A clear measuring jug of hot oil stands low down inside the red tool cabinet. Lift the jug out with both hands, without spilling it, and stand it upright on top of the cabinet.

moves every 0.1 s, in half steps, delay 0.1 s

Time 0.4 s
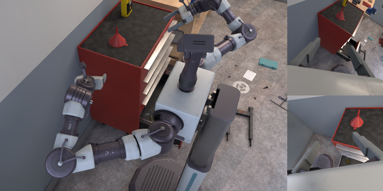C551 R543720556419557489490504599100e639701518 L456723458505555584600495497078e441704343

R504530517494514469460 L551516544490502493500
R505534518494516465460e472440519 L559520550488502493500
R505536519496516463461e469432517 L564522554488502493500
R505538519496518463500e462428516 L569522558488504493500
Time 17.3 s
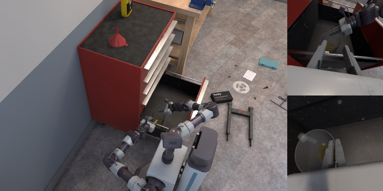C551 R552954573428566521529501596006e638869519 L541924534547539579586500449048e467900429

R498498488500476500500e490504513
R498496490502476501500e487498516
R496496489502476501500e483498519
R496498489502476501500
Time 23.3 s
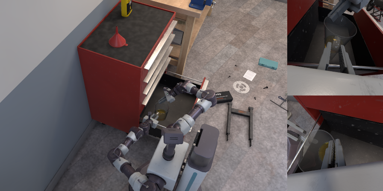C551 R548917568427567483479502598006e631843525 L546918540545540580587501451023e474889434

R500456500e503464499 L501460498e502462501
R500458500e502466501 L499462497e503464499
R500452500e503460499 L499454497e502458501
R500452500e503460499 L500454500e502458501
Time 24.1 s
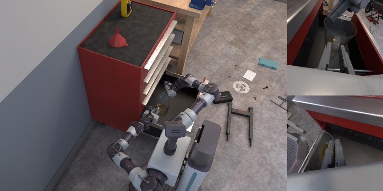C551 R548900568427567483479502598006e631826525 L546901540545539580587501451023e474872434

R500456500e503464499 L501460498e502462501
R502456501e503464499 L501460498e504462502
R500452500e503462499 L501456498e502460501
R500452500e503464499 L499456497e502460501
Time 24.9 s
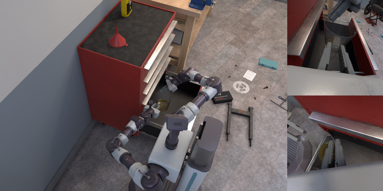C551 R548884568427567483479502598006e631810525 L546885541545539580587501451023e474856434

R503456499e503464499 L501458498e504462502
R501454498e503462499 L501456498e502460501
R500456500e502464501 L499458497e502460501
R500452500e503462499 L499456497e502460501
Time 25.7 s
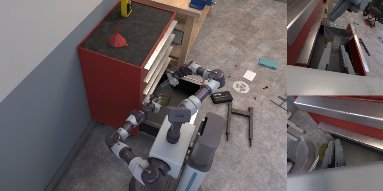C551 R548867568427567484480501598006e631792525 L546868540545540580587501451023e474839434

R500448500e500458500 L501450498e504456502
R500450500e500460500 L499452497501498498500e504456502
R501450498e503460499 L499454497e504456502
R501446498501504503500e503456499 L501450498e504454502
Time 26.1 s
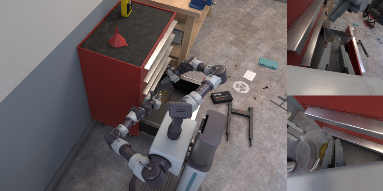C551 R548857568427567484480501598006e631783525 L546857541545539581587501451023e474829434

R501444498e500456500 L502450496e506454502
R500450500e498458504 L501454498498498499500e506456502
R500458500e498462506 L501462498e506460502
R500466500e498470504 L501470498e506468502
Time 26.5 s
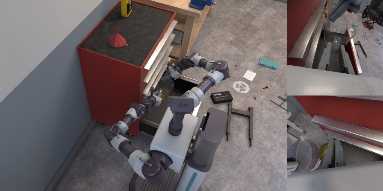C551 R548848568427566484480501598006e631773525 L546849541545539581587501451023e474820433

R501472498e499480502 L502476496e504478502
R501480498e499492502 L502484496e503486503
Re499502502 Le503494503
hold
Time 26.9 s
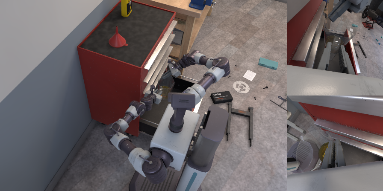C551 R548844568427566484479501598006e631770525 L546845541544539581587501451023e474817433

hold
L499494497
R501486498e500498500 L499490497e504494502
R501480498e499490502 L501482498e504486502
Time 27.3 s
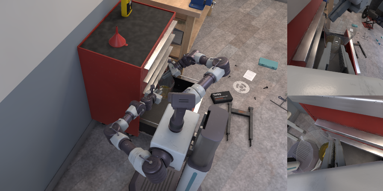C551 R548844568427566484480501598006e631769525 L546845541545539580587501451023e474816433

R501472498e499482502 L501474498e504480502
R501466498e499476502 L502468496e503472503
R500458500e499468502 L501460498e503464503
R500450500e499462502 L501454498e503458503
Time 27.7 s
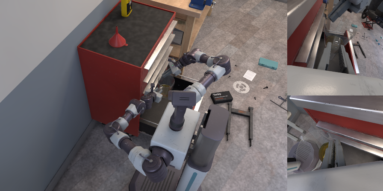C551 R548839568427566484480501598006e631763525 L546840540545539580587501451023e474810433

R500444500e500460500 L501448498e503454503
R501440498e501458498 L502444496e503452503
R501444498e500458500 L502446496e503452503
R501446498e499458502 L499450497e503454503
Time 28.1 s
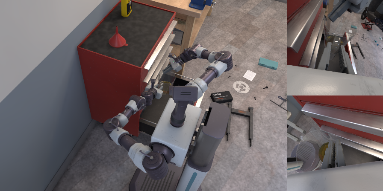C551 R548829568427566484480501598006e631754525 L546829541544539580587501451023e474800434

R500452500e499460502 L499454497e504456502
R500448500e499458502 L499450497e504454502
R501448498e499458502 L502452496e504454502
R501444498e500456500 L502448496e503452503
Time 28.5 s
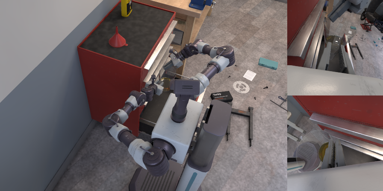C551 R548819568427566484480502598006e631744525 L546820541545539580587501451023e474791433

R501448498e499458502 L502452496e503456503
R500450500e499462502 L501454498e505458504
R500452500e499464502 L501454498e505458504
R501450498e499462502 L501454498e503456503
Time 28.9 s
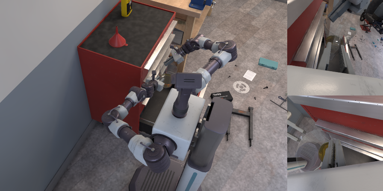C551 R548809568427566484480501598006e631735525 L546809541544539580587501451023e474782434

R501452498e499462502 L502454496e504458502
R501450498e499460502 L502452496e504456502
R501450498e498460504 L500454496e504456502
R501448498e499458502 L502452496e504454502
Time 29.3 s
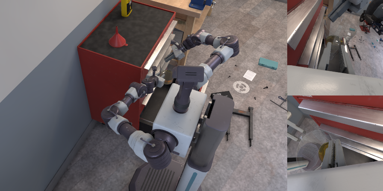C551 R548800568427566484480501598006e631726525 L546801541544539580587501451023e474772434

R501448498e499458502 L500450496e504454502
R501446498e499456502 L500448496e503452503
R501446498e499458502 L501450498e505452504
R502446501e499458502 L501450498e505454504
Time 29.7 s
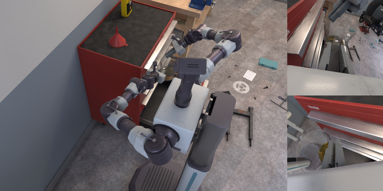C551 R548789568427566484480501598006e632716525 L546790541545539580587501451023e474762433

R501446498e499458502 L502450496e505454504
R501448498e499458502 L500452496e505454504
R501450498e498460504 L500454496e503456503
R501452498e498462504 L500454496e505456504
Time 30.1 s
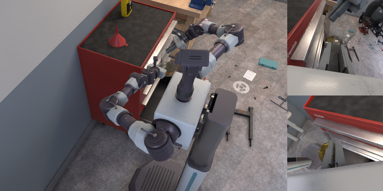C551 R548781568427566484480501598006e632706525 L546781541545539580587501451023e474753433

R501450498e498460504 L502452496e505454504
R501448498e498458504 L502452496e505454504
R501446498e499456502 L502450496e505454504
R501448498e499458502 L500450496e505456504
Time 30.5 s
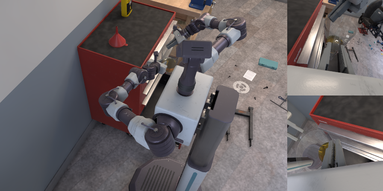C551 R548772568427566484480501598006e632697525 L546772541545539580587501451023e474743433

R501446498e499460502 L500450496e505454504
R501448498e499460502 L502452496e505454504
R501452498e498460504 L502454496e505456504
R501460498e498464506 L502462496e506460502
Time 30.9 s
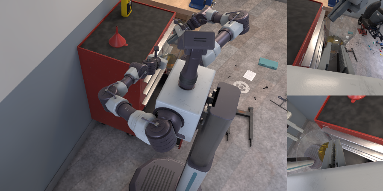C551 R548762568427566484480501598006e632687525 L546762541545539581587501451023e474734433

R501466498e498470506 L502468496e506466502
R501472498e498478504 L502476496e506478502
R501480498e498492504 L502484496e505488504
Re500498500
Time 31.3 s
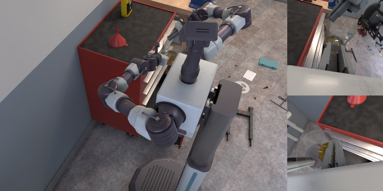C551 R548756568427566484479501598006e631681525 L546757541544539581587501451023e474729433

hold
hold
R490492489 L489494486
R476488479499506502500 L473490477499500497500
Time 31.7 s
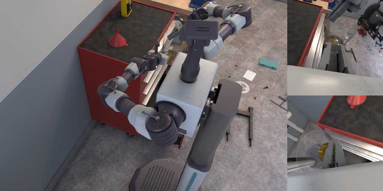C551 R548756568427566484480501598006e631681525 L546757541544539580587501451023e473728433

R459478469499508502500 L453480469499502497500
R446466468499508502500 L439470465499504497500
R432452475499508502500e492508509 L425458472498504499500
R423442486499510502500e480512520 L416448483498504499500
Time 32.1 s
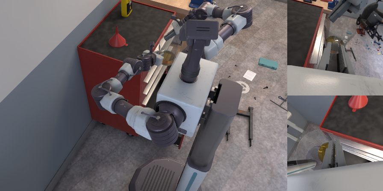C551 R539752563427567486483502599006e632682525 L536752535548539579585501448023e464724426

R418440499499510502500e469514532 L410446496498504499500
R417444510501510503500e456514540 L407452508498504499500
R413454519501510503500e444516548 L405462518498504499500
R413468525501510503500e436524551 L404474521498502499500
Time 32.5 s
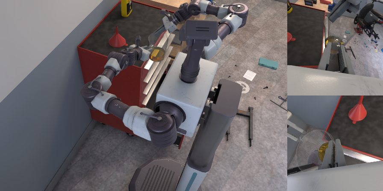C551 R522742563426567490488502599006e624684533 L517742536552539576582501443023e457714422

R415484526498508504500 L407490523498500499500
R421498527500508504500 L413506523498500499500
R432514525501508503500 L426522520498500499500
R447524523501508503500 L440532518
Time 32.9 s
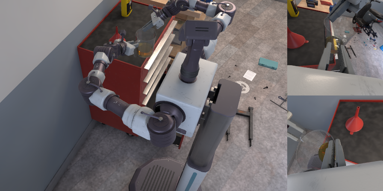C551 R504741568426567493492502600006e611690542 L499742541556539573580501439023e458710424

R462532518 L456540511497498501500
R473536512 L469544506
R485536509 L482544501
R493530506 L490538498
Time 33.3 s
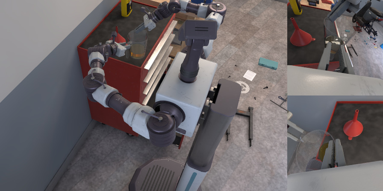C551 R496749571425566493493502600006e605693546 L490750544557539573579501438023e462712428

R499522502 L495530496
R504514502 L498522495
R504504502
L501512494
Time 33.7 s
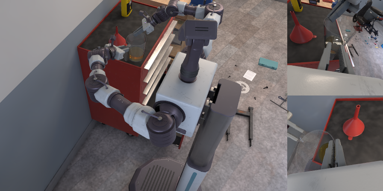C551 R495753572425566494494502600006e604694546 L489754545556538573579501439023e463713429

R504504502500504500500
hold
hold
R504506500501502498523 L502512494494498499517
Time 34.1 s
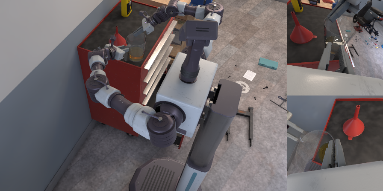C551 R495753572425566494494502600006e604694546 L489754545556538574579501439023e463714429

hold
hold
R503498497
L502496494
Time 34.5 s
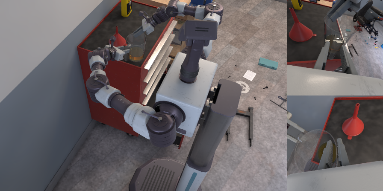C551 R495755572426567494494502600024e604694546 L489756545556539573579500439039e463714429

hold
R502490496 L500496491
R503478497 L495494487
R507458499 L486492477
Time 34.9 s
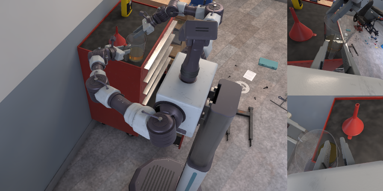C551 R496753572426567495495502600029e604693546 L489755544556540573580499439040e462714428

R509440500 L479488463
R512424507500500500539 L468484447502498501528
R515416520499502502500 L459480434
R514418539 L456480426500498500500
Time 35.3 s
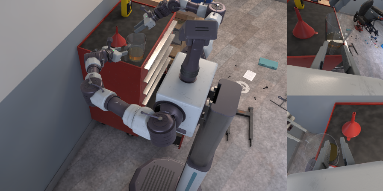C551 R498741574425566495495502600032e606692545 L483753537555540574580500440045e454713418

R511438555499504502500 L460482430498496499500
R508458558499504502500 L471486442497496501500
R507474553500506500500 L478492456
R505484535502504501500 L489494471
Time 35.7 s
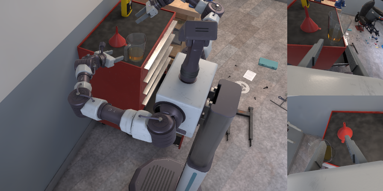C551 R500729586424565497498502600068e600694548 L475750523552541575582500443068e447712405

R503492514 L496496485500500500500
hold
R502498496500500500500
hold
